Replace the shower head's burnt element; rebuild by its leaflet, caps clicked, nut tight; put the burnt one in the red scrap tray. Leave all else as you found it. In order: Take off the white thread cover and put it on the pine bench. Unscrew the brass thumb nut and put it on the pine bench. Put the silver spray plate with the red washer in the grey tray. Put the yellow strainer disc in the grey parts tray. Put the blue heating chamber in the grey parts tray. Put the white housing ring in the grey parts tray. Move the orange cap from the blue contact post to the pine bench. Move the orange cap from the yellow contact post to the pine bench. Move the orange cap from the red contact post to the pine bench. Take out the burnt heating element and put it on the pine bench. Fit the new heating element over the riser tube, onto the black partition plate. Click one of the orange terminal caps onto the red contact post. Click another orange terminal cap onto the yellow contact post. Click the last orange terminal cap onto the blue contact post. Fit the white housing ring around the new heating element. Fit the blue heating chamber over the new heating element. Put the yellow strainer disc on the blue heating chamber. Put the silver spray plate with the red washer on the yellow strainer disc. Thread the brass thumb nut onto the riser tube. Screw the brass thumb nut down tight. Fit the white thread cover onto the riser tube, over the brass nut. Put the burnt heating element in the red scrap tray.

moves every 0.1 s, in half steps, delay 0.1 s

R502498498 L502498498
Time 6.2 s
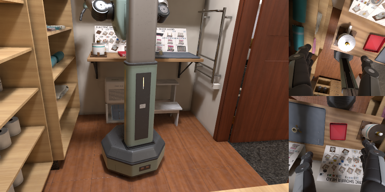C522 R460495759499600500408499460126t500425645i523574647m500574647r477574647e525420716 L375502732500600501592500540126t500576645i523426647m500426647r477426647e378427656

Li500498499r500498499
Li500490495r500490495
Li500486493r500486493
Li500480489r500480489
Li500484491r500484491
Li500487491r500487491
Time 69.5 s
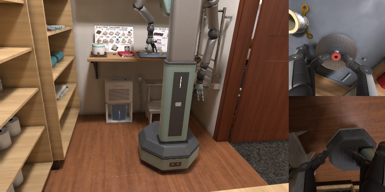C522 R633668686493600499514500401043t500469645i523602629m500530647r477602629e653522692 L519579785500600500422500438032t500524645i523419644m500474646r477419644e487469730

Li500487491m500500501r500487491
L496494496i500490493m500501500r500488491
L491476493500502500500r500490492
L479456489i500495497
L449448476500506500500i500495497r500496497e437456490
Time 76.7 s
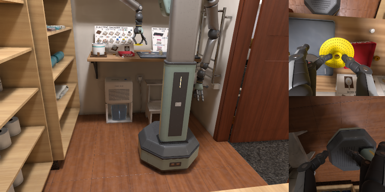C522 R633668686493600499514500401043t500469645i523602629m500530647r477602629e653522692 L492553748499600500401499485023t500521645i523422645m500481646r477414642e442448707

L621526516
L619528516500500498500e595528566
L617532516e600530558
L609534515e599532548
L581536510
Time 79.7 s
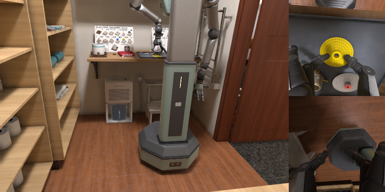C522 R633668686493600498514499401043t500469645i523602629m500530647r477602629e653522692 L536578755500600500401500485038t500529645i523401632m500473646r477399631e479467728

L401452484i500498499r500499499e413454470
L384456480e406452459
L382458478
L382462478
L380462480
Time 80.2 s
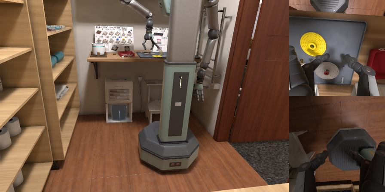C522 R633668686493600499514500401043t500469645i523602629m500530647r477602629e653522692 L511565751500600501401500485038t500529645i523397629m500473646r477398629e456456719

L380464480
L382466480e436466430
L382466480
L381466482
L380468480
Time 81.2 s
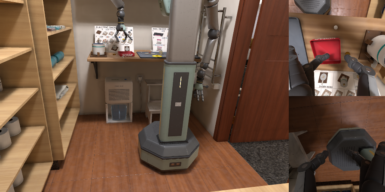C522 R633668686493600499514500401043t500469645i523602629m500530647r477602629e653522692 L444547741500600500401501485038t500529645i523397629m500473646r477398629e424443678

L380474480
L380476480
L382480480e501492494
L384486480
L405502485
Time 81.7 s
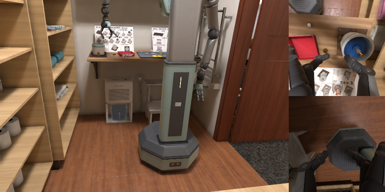C522 R633668686493600499514500401043t500469645i523602629m500530647r477602629e653522692 L409541736501600500401501485038t500529645i523397629m500473646r477398629e422442669

L431520488
L466534494
L492544497
L502548496
L504546496t500498500m500501500
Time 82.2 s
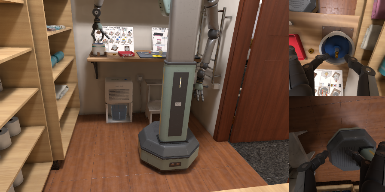C522 R633668686493600499514499401043t500469645i523602629m500530647r477602629e653522692 L393548734501600500401501485038t500529645i523397629m500473646r477398629e423445674

L502544496t500495500m500504500
L502540498
L504524498t500495500m500504500
Lt500495500m500504500
Lm500504500
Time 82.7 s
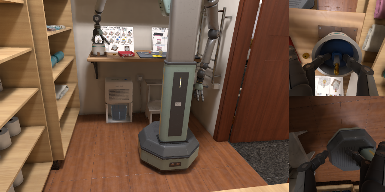C522 R633668686493600499514500401043t500469645i523602629m500530647r477602629e653522692 L393559734500600500401500485030t500525645i523397629m500477646r477398629e424449677

Lt500495500
Lt500495500m500501500
Lt500498500m500499500
Lt500496499i500501501m500507498r500501501
Lt500492497i500504503m500515495r500505504
Lt500488496i500506505m500521493r500506505
Li500506505m500519493r500506505
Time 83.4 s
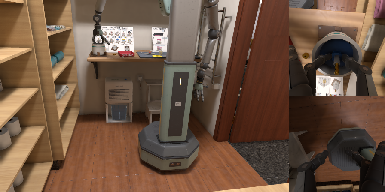C522 R633668686493600499514500401043t500469645i523602629m500530647r477602629e653522692 L393559734500600500401500485024t500521645i523400631m500480646r477400631e424449677

L502496498t500488496i500506505m500519493r500506505
L502482498i500506505r500506505
L502464498i500507505r500507505
L502452498i500506504r500506504
L502450496e497476492
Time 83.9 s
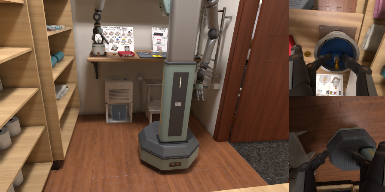C522 R633668686493600499514499401043t500469645i523602629m500530647r477602629e653522692 L393554734500600500401500485023t500521645i523409638m500481646r477409639e423448676

L502452498i500504502r500504502
L504454498i500504502r500504502
L502456498i500504502r500504502
L504452500i500505503r500505503
L510444499
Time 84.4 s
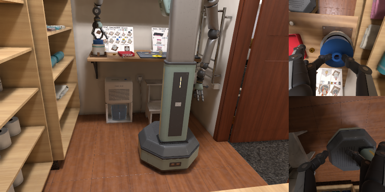C522 R633668686493600499514499401043t500469645i523602629m500530647r477602629e653522692 L393542734500600500401500485023t500521645i523415642m500481646r477415642e422443672

L524438501
L560440503
L596446507
L614466507
L622486508e500488498
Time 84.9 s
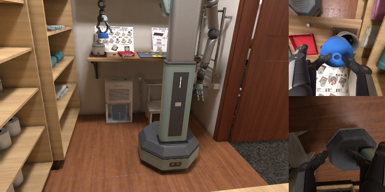C522 R633668686493600499514500401043t500469645i523602629m500530647r477602629e653522692 L408528735500600500401500485023t500521645i523419644m500481646r477419644e421439666

L624500509
L624506511
L622514508
L622518508
L620522506
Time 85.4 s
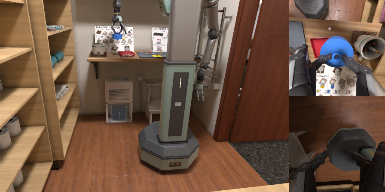C522 R633668686493600498514499401043t500469645i523602629m500530647r477602629e653522692 L442529738499600500401499485023t500521645i523419644m500481646r477419644e422438670

L618526506e521498563
L618530508e529498574
L616532508e535504579
L616538508e537514579
L614540507e545518582
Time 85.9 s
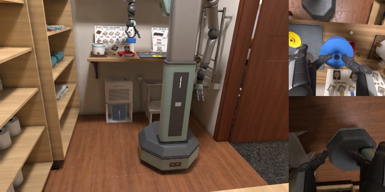C522 R633668686493600499514500401043t500469645i523602629m500530647r477602629e653522692 L474538740499600500401499485023t500521645i523419644m500481646r477419644e429438688

L612546505e556526585
L608550507e565530584
L602562506
L590566505
L560564501
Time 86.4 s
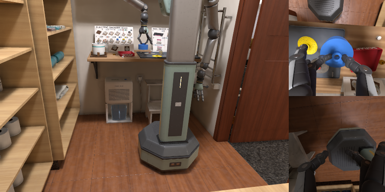C522 R633668686493600498514499401043t500469645i523602629m500530647r477602629e652522692 L506555743499600500401499485023t500521645i523419644m500481646r477419644e449449714

L528552499
L506530497
hold
hold
hold
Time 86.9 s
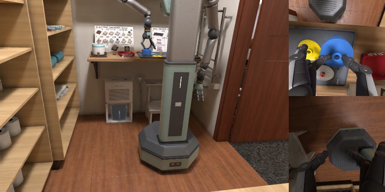C522 R633668686493600499514500401043t500469645i523602629m500530647r477602629e653522692 L509563743500600500401500485023t500521645i523419644m500481646r477419644e452454716

hold
hold
L500498500
hold
hold
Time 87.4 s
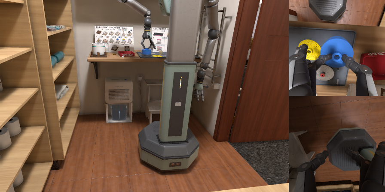C522 R633668686493600498514499401043t500469645i523602629m500530647r477602629e653522692 L509563743500600500401500485023t500521645i523419644m500481646r477419644e452454716

hold
L500510498
L500524498t500491497m500514496
L500528498t500497499m500505499
L500524498t500501500m500499500
L500514496
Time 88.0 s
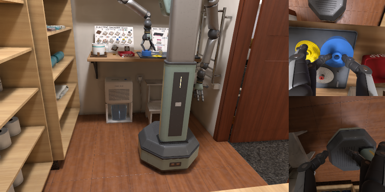C522 R633668686493600498514499401043t500469645i523602629m500530647r477602629e652522692 L509567743500600500401500485023t500521645i523419644m500480646r477419644e453457716

L500504498t500501500
Lt500501500m500500499
Lt500503500m500498500
Lt500506500i500493496m500494500r500493496
Lt500506500i500488493r500488493
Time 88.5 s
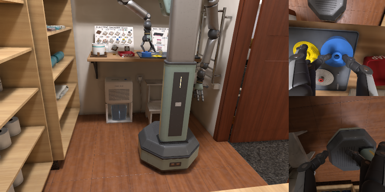C522 R633668686493600499514500401043t500469645i523602629m500530647r477602629e653522692 L509569743500600500401500485028t500523645i523419644m500478646r477419644e453458717

Lt500504500i500484490m500496500r500485490
Li500487490r500487490
L498494498t500502500i500491493m500498500r500492493e500492502
L494476497t500505500i500493494m500495500r500493494e494480499
L486460496t500508500m500492500e485472492
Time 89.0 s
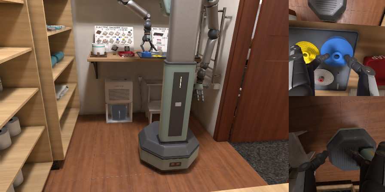C522 R633668686493600498514499401043t500469645i523602629m500530647r477602629e653522692 L509569743500600500401500485038t500529645i523404635m500473646r477405636e453457717

L466460494t500511500m500490500
L448470494t500512500i500496497m500488500r500494495
L442476493t500513500m500488500
L442478493t500513500i500498498m500488500
L442478493t500513500m500488500
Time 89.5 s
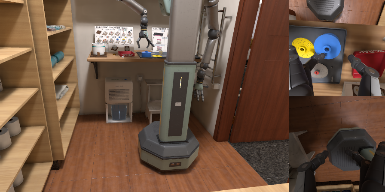C522 R633668686493600499514500401043t500469645i523602629m500530647r477602629e652522692 L499560742500600501401500485064t500541645i523398630m500459646r477400631e445451710

L442480493t500513500m500488500
L440480493t500513500m500488500
L440480493t500513500m500488500e472480464
L440482493t500513500m500488500
L442482493t500514500m500488500
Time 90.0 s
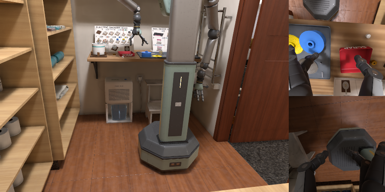C522 R633668686493600499514500401043t500469645i523602629m500530647r477602629e653522692 L481554741500600500401500485103t500561645i523398629m500440647r477398629e434445697

L440482493m500488500
L440484493t500509500
L440484495
L442484493
L442484493
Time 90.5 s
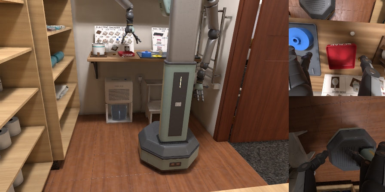C522 R633668686493600499514500401043t500469645i523602629m500530647r477602629e653522692 L466550740500600500401500485126t500575645i523398629m500426647r477397629e428444687

L440486493e486490468
L440486493
L442484495
L442484493
L442486493
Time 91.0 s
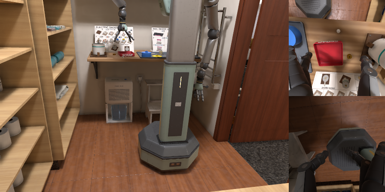C522 R633668686493600499514500401043t500469645i523602629m500530647r477602629e652522692 L449547738500600500401500485126t500576645i523398629m500426647r477397629e424442678

L440486493
L440486493
L440486493
L440488495
L440488495
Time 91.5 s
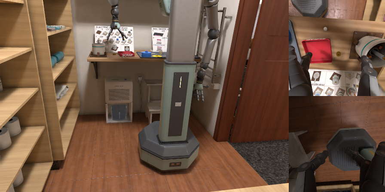C522 R633668686493600499514500401043t500469645i523602629m500530647r477602629e652522692 L432543737500600500401500485126t500576645i523398629m500426647r477397629e422442671

L442488493e499492494
L441488491
L440490493
L440492493
L442492493
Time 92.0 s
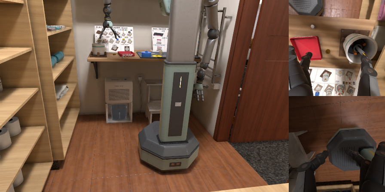C522 R633668686493600499514500401043t500469645i523602629m500530647r477602629e652522692 L415541736500600500401500485126t500576645i523398629m500426647r477397629e421441668

L440492493
L442496493
L440502493
L446512494
L468532496
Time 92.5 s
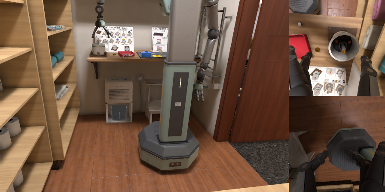C522 R633668686493600499514500401043t500469645i523602629m500530647r477602629e652522692 L398540735501600500401501485126t500576645i523398629m500426647r477397629e422442670

L488548497
L498554496
L502550498t500498500m500502500
L502546498t500495500m500505500
L502538498
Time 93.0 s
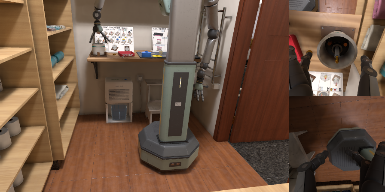C522 R633668686493600499514499401043t500469645i523602629m500530647r477602629e652522692 L393553734500600500401500485126t500575646i523398629m500426647r477397629e423447676

L502522496t500497499m500504499
Lt500497499m500504499
Lt500497500m500504500
Lt500497500m500505500
Lt500501500m500503501
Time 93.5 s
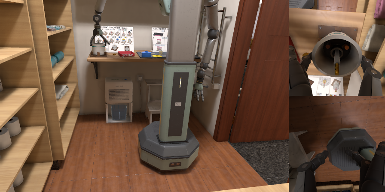C522 R633668686493600499514500401043t500469645i523602629m500530647r477602629e652522692 L393559734500600500401500485118t500569645i523398629m500433646r477397629e424449677

Lt500496501i500502502m500510502r500501501
Lt500491502i500506505m500516503r500504504
Lt500487503m500519503r500508507
Li500506505
Lt500488503i500506505m500520503r500507505
Li500506505r500507505
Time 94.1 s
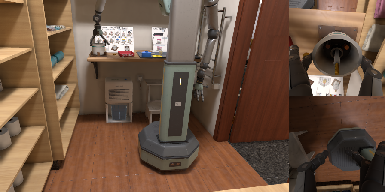C522 R633668686493600499514499401043t500469645i523602629m500530647r477602629e652522692 L393559734500600500401500485115t500568645i523403634m500435647r477404635e424449677

Li500507505
L504496498r500507504
L506496499
Li500503502r500505503
Li500503502r500505503
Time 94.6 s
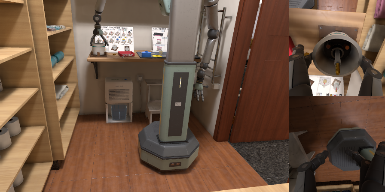C522 R633668686493600499514499401043t500469645i523602629m500530647r477602629e652522692 L394559734500600500401500485115t500568645i523411640m500436647r477414641e424449677

L502496498
hold
L502486498
L502468498
L502456498
